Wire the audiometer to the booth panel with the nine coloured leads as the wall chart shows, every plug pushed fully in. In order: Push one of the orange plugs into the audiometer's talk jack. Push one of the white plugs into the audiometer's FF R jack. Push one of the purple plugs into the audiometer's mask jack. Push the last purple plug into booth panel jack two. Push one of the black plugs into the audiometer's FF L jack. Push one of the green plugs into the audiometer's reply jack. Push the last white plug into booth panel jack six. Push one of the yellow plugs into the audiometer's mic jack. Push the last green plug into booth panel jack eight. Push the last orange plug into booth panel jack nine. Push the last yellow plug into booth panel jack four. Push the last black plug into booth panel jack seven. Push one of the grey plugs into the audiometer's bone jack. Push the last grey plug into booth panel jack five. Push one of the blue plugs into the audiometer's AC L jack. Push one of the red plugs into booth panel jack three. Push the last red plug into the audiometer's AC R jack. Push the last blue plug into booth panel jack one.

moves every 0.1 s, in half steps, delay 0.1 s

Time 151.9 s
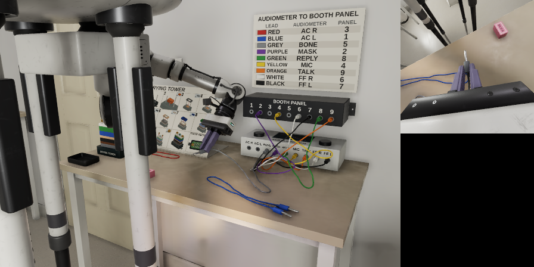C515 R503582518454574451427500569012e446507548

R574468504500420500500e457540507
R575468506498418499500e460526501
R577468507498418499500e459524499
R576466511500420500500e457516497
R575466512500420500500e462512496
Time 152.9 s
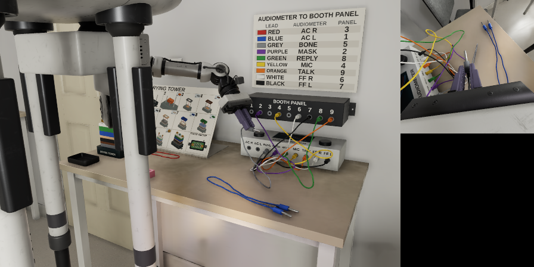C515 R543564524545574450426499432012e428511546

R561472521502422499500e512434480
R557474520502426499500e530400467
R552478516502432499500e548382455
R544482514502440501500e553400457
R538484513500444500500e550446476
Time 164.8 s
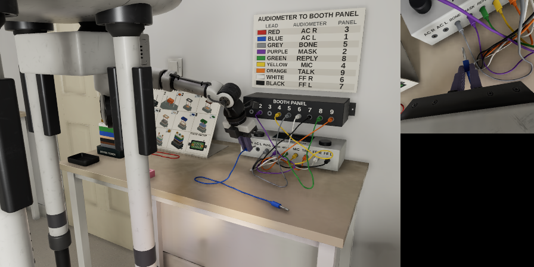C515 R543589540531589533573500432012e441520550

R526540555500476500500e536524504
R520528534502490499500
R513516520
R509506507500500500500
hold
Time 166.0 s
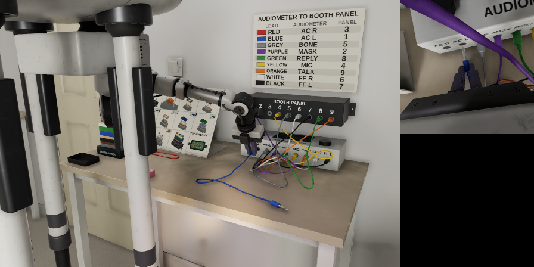C515 R549598555523589539586500448012e450526551

R508500510
R508500510
R506500510
R506500510
R508500510
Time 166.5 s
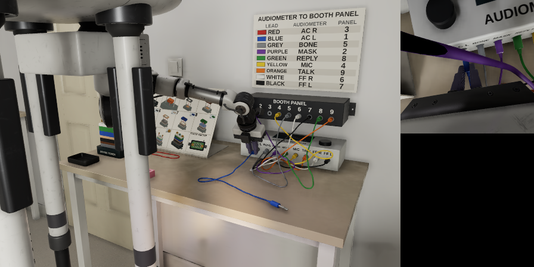C515 R551598557524589539585500447012e451527551

R508498510
R506498510
R508498510
R509500513
R509500513
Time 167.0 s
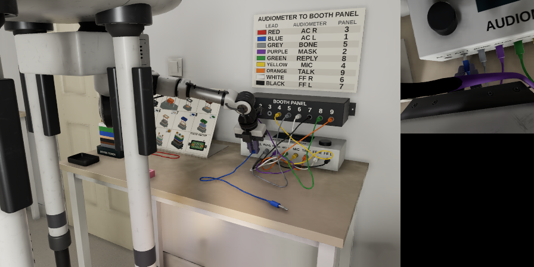C515 R552598559523589538585500447012e451527551

R509498513
R510500515e506496500
R512500518e506496500
R513500520e506500500
R512500518e506502500
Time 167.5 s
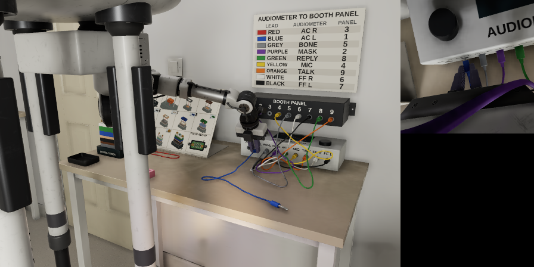C515 R554598562523590538585500447012e453527551

R510500515e500500500
hold
hold
hold
R503500505503500497511
R502500501
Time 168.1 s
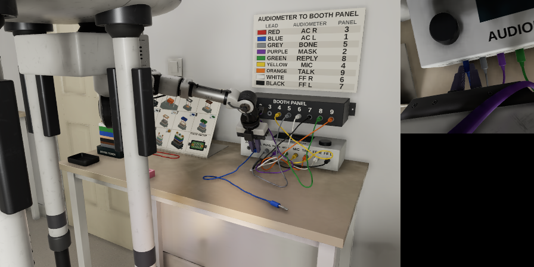C515 R554598562523590538585500447012e453527551

R500500500
hold
hold
hold
hold
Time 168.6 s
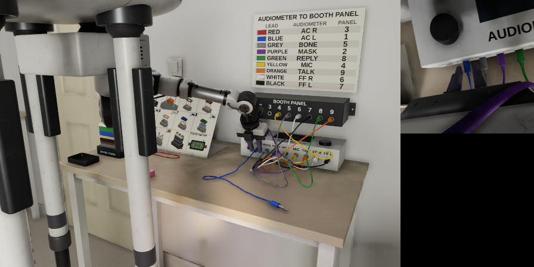C515 R554598563524589539585500447023e453527551

hold
R499490496
R494480492
R478472488
R458470486
R429478487499502502500e431474495
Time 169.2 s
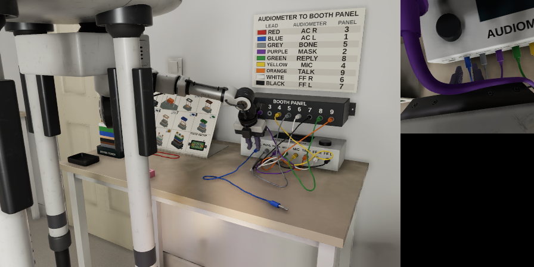C515 R550593560524589539585500447023e448524551

R406490489e411476490
R390498494500498500500e393482483
R383500503500492500500e389490475
R380500521498482501500e394490469
R382496538498474501500e398492464
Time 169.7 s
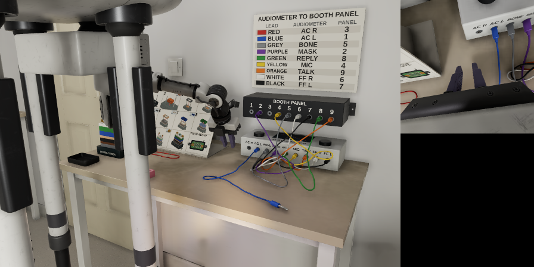C515 R521591560522589540588500452023e421520545

R380494552498466501500e410488459
R380492558498460501500e419488457
R383494563498452501500e432490461
R386494568496446501500e446490464
R387498572496442501500e459492470
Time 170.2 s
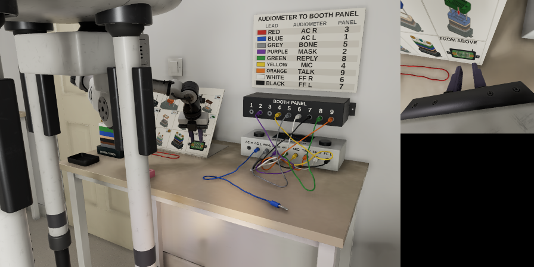C515 R493589573507590543599499484023e403518536

R388498575496438501500e467496476
R389498573494436500500e476502483
R391498572494436500500e484504489
R391498572496436499500e484506489
R392498570496438499500e489506493
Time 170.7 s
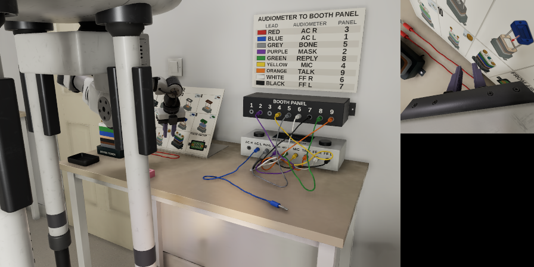C515 R463589592484592535591500541023e394517530

R394500570497446497500e493508496
R396502569497454497500e496510499
R399506566498462499500e496512499
R401508564500468500500e499514502
R402508560501472498500e499514502
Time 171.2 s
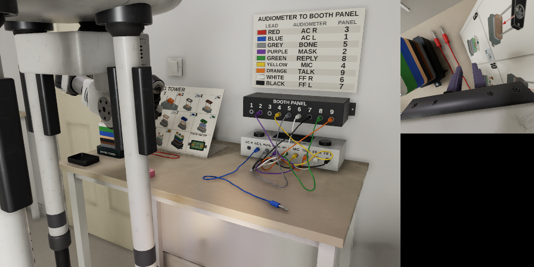C515 R435590610473594523565500576023e393520529

R407508551501476498500
R419510530500482500500
R435512509500488500500
R459512497
R479508492
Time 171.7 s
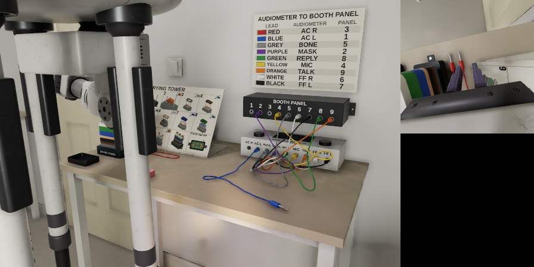C515 R414592618471594517550500587023e391524529

R493504494
hold
hold
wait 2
R499506498503490505505
R497516497505478512500e515496512
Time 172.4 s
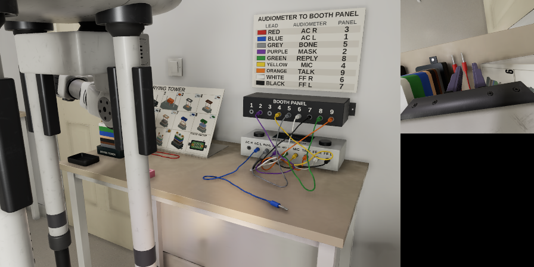C515 R412593617471594517550500586023e389525527

R497530495506472514500e520504518
R497540495506474514500e520512518
R498546493504484509500
R499542498501492504500
R500532500
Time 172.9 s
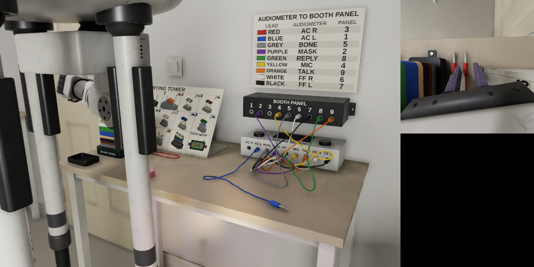C515 R411602615457589514532500595028e394528531

R502518501
hold
R500502500
R500500500500502500472
hold
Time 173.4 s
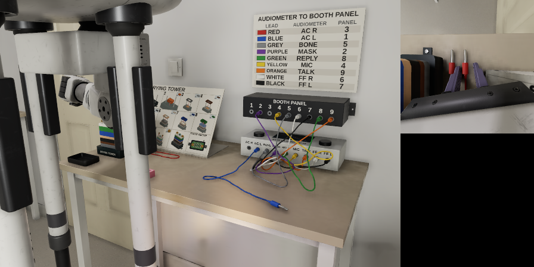C515 R411606616457589514531500595028e394530532

hold
R500500500
hold
hold
hold
hold
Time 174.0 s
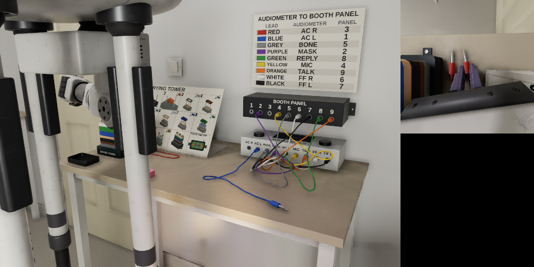C515 R411606616457589514532500595012e394530531

R500488500
R502476499
R512462495
R526456488e502468499
R545462479500502500500
R564476470
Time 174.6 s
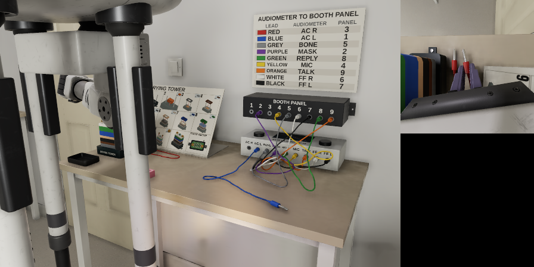C515 R414599614457589514532500595012e394526531

R574484464500504500500
R579488464e516490511
R579490464498504499500e521488514
R580488464498504499500e523488515
R580488464500504500500e525488515
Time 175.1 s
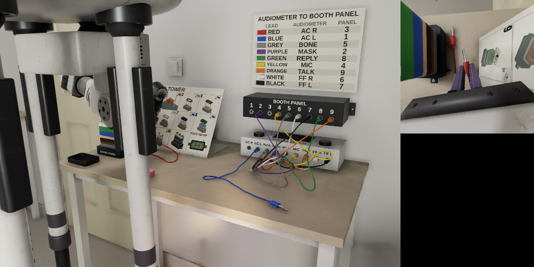C515 R433594606457589516535500594012e397522533

R579488462500504500500
R581490462498504499500
R582490460498506499500e532496519
R585490455500512500500e531492517
R589488448500518500500e535492518
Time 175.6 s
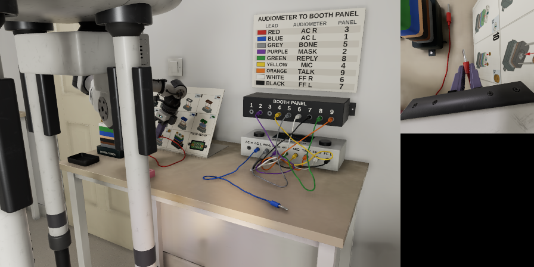C515 R455591596458589518539500592012e405520538

R594488439500526500500e535490516
R598490432500532500500e541490517
R601490428500534500500e549490520
R602486431498536499500e554492521
R602480433498540499500e555490519
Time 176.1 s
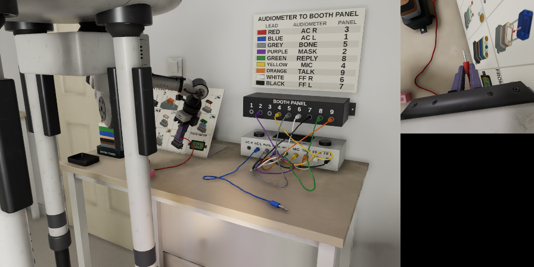C515 R483588578465589529563500578012e418517544

R599468436500546500500e556484515
R599450442500554500500e551474510
R598436446500560500500e546466505
R599426450498566499500e541464501
R600422455500570500500e540464499
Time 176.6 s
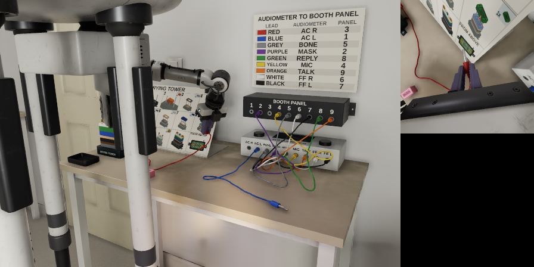C515 R507577564479589541589500545012e430512547

R601422457500572500500e540470499
R605424458500572500500e544478500
R610438464500570500500e547488503
R614458471501566498500e555500505
R612486483501558498500e562514507
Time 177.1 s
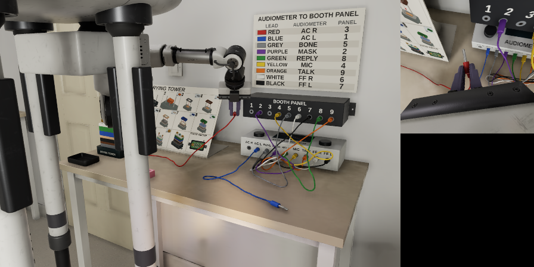C515 R534558553508589545598501481012e442505547

R604510498501546498500e562522507
R581528514500528500500
R553532525500514500500
R529526524501506498500
R514514518
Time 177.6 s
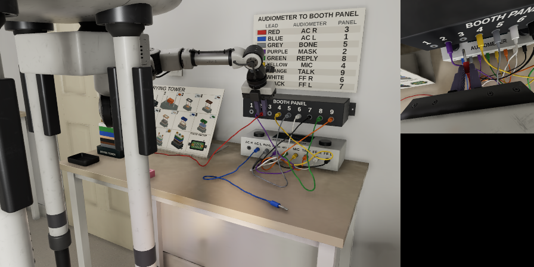C515 R558560554523589539585501448012e457510548

R504506509
hold
hold
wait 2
R501500502
R505502505
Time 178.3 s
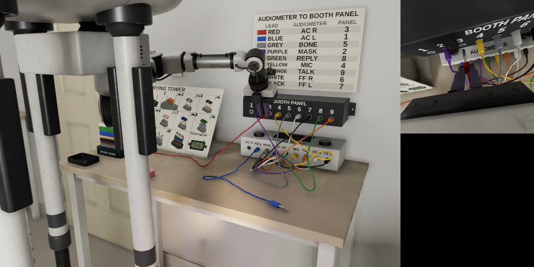C515 R560562556524589539585500447012e457512549

R506502508
R506500510
R506500510
R506500508
R506500508
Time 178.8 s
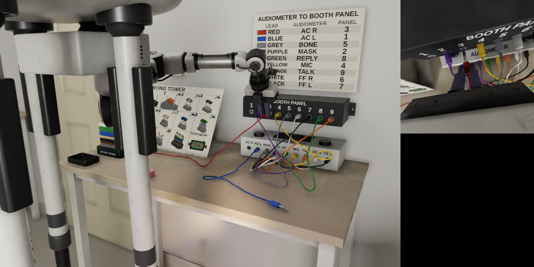C515 R561562558524589539585500447012e458513549

R506500510
R506502510
R506502510
R506500510e504498499
R507500512e507494498
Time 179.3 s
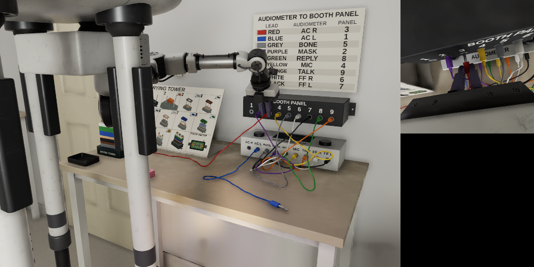C515 R563562560524589539585500447012e459513549

R509500513
R509500513
R509500513
R508502515
R512502518
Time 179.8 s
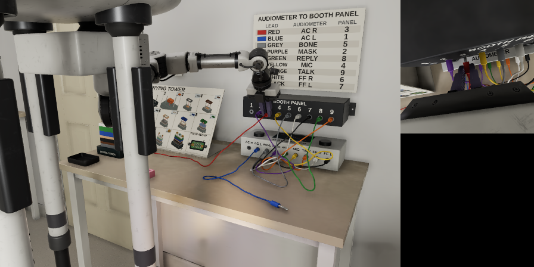C515 R564562562523590538585500447012e461513549

R511502520
R513502522
R511502520
R510502517
R508502515
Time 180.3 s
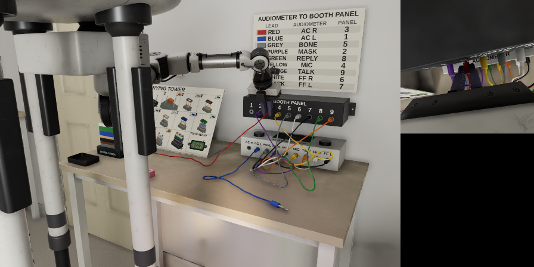C515 R565562564523590537585500447013e462513549

hold
hold
R502502507502498499511
R499502502
R498502499
hold
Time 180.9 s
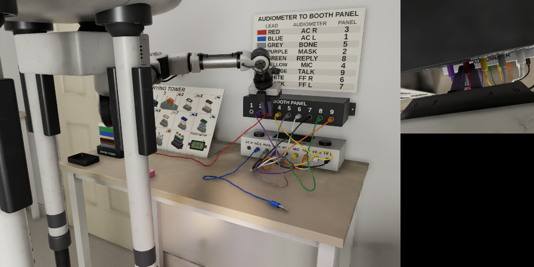C515 R565562564523590538585500448012e462513549

R500502500501500498500
R500500500
hold
hold
R499490498
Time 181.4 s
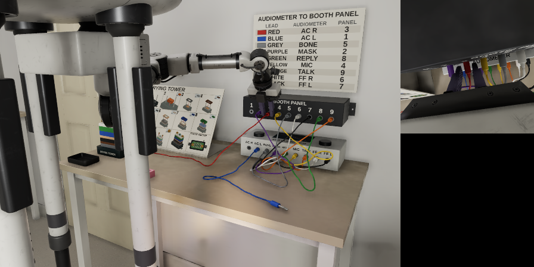C515 R565562564524589538585500448023e461514549

R493482494
R480472488e482478497
R466468487
R443472488
R421486493499496502500
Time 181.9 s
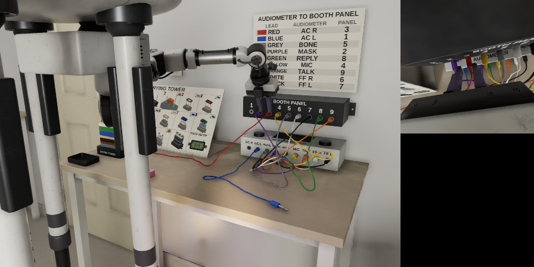C515 R561557562524589539585500448023e458510548

R402500502499488502500e416494497
R392508510498480501500e407494493
R383518520498470501500e406498489
R379526527498462501500e409504485
R379532533496452501500e415508483
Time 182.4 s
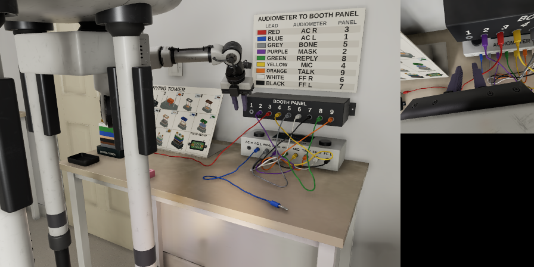C515 R535556563518589541592500460023e435508547

R378536535495446503500e424508481
R380540535495442503500e433506479
R381544534496440501500e437510479
R383544534496438501500e442512478
R383544534496436501500e444518478
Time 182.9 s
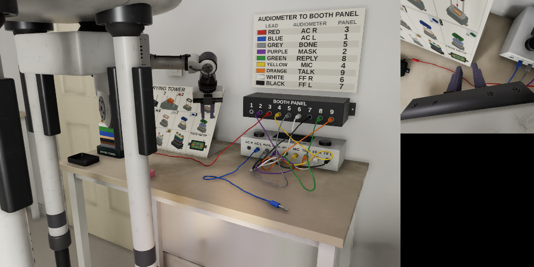C515 R503566571497591541600500508023e415511541

R385546535496436499500e446520477
R385548535496438499500e449522475
R385548535496438499500e449522474
R387548535498440499500e455524475
R389548536498446499500e454526473
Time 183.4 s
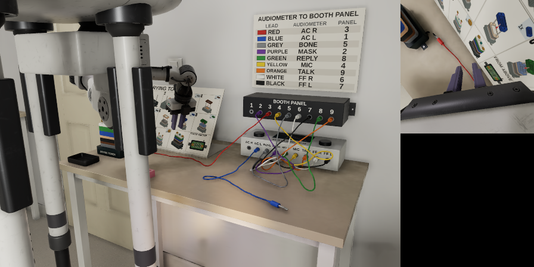C515 R472579580477593530579500562023e401516535

R391546534498452499500e459528474
R400544531499460498500e465528476
R416542527499468498500e472524480
R443532519500478500500e483516487
R470520510500488500500
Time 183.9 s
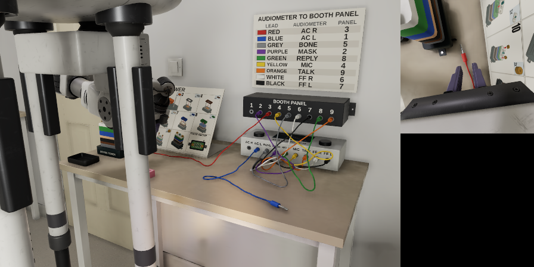C515 R445591588469594516547500588023e390524528

R489508503
hold
R500500500
hold
hold
hold
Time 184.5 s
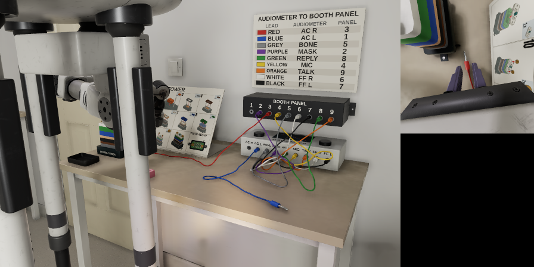C515 R441594589468594515542500591023e389525527

R500508500
R501520498
R501534496
R502542494502502501500
R501542496
R499536498e503512503
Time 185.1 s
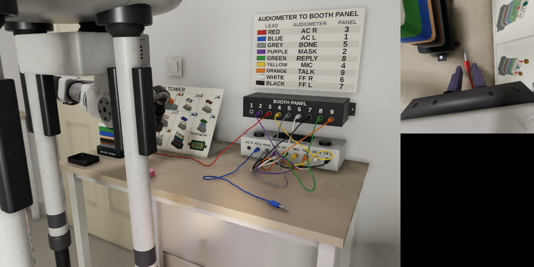C515 R441600589468593515543500590023e389529527

R501526498
R500514500
R500506500
hold
hold
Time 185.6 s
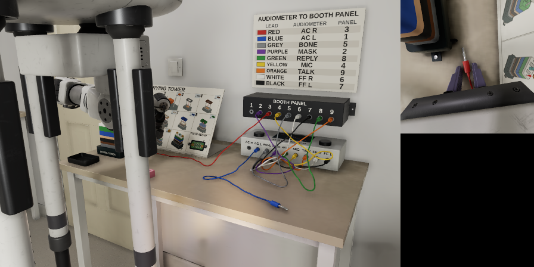C515 R441606588468593516543500590023e389531527

R500500500500500500477
hold
hold
hold
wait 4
R500490500
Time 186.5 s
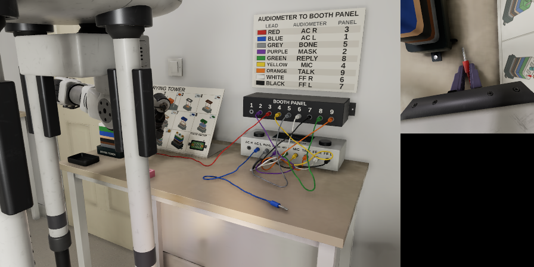C515 R441606588468593516543500590012e389531527

R502476499500502500500
R514462495500510500500
R529458491500520500500
R554466486500538500500
R575478477499554502500e515480512
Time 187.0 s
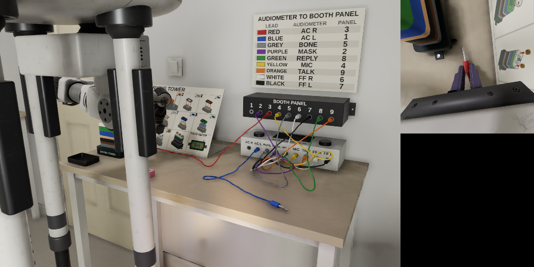C515 R444599587469593518550500587012e389528527

R593486465499562502500e519480515
R602490455500564500500e526488520
R606492446500562500500e529496523
R608490440500560500500e536494527
R609492437498560499500e542492528
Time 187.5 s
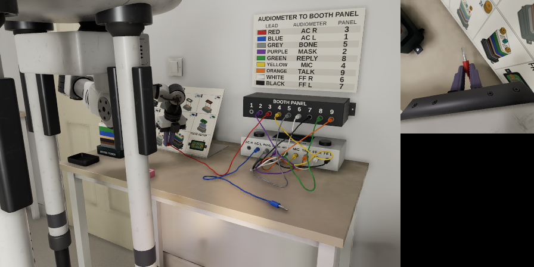C515 R468595578482593532587500549012e395524532

R611492437498560499500e545496531
R612492440501558498500e553500533
R612492442501556498500e565498535
R614494446500556500500e571500536
R617494453500552500500e577500536
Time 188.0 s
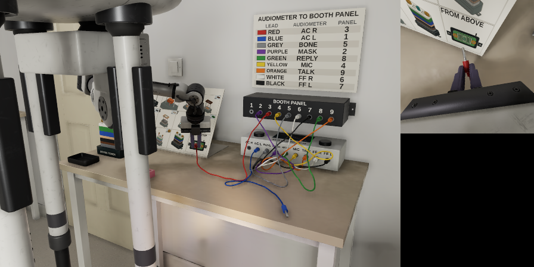C515 R498593562501593537600500497012e409523540

R620498465500548500500e588506535
R620502477500544500500e593508530
R613508490499536498500e589512523
R599516500501530498500
R573522514501520498500
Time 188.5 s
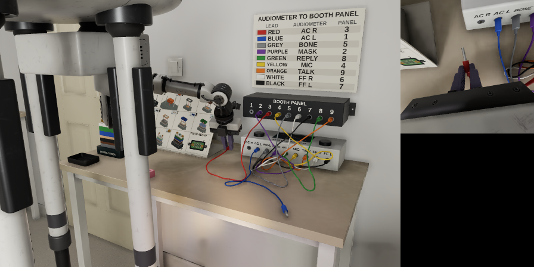C515 R529593554515593532590501456012e432524549

R547526523
R525520523501502498500
R510512517
R504504509500500500500
hold
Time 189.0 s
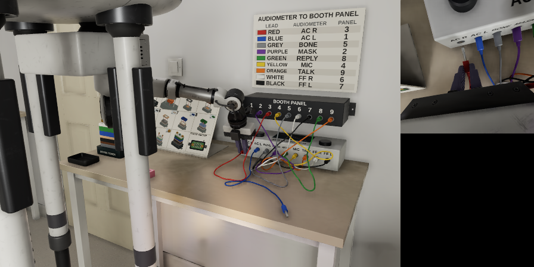C515 R541598559519593531585500447012e441529551

R500500500
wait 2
R501500502
R503500505
R506498508
R506498508
